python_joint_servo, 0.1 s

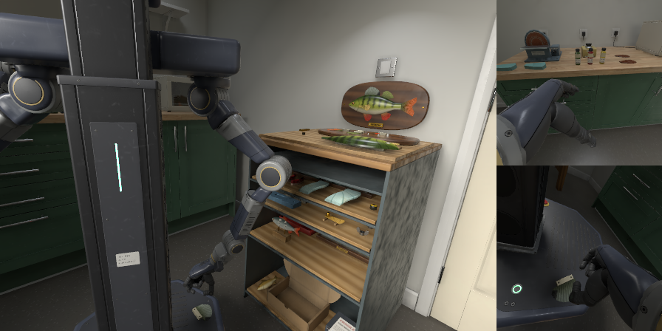R joints -54 -43 2 64 -49 21 42, 40 -167 332, -13 6 -99, 40 92 0, 16, tips 17 24 106, 17 67 108, 7 43 74, -10 40 66, -22 39 60. L joints 81 54 -34 135 61 -98 62, 399 319 962, 51 -39 -76, -77 -61 -21, 96, tips 15 12 123, 21 -106 124, 4 -106 125, -13 -107 122, -28 -104 102. Torso joints 391. Base. Camera -683 -112 1010, 92 -28 -26, -28 -96 4
right.servo_j([-0.945, -0.752, 0.038, 1.125, -0.859, 0.371, 0.727])
right.gripper.move(0.016)
right.move_thumb(0.017, 0.024, 0.106)
right.move_index(0.017, 0.067, 0.108)
right.move_middle(0.007, 0.043, 0.074)
right.move_ring(-0.010, 0.040, 0.066)
right.move_little(-0.022, 0.039, 0.060)
left.servo_j([1.418, 0.939, -0.586, 2.355, 1.068, -1.712, 1.081])
left.gripper.move(0.096)
left.move_thumb(0.015, 0.012, 0.123)
left.move_index(0.021, -0.106, 0.124)
left.move_middle(0.004, -0.106, 0.125)
left.move_ring(-0.013, -0.107, 0.122)
left.move_little(-0.028, -0.104, 0.102)
torso.move(0.391)
base.move(0.000, 0.000, 0.000)

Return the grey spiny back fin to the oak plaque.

right.servo_j([-1.038, -0.721, 0.048, 1.102, -0.954, 0.377, 0.750])
right.gripper.move(0.014)
right.move_thumb(0.017, 0.027, 0.106)
right.move_index(0.018, 0.067, 0.108)
left.servo_j([1.420, 0.933, -0.588, 2.356, 1.066, -1.710, 1.078])
torso.move(0.392)
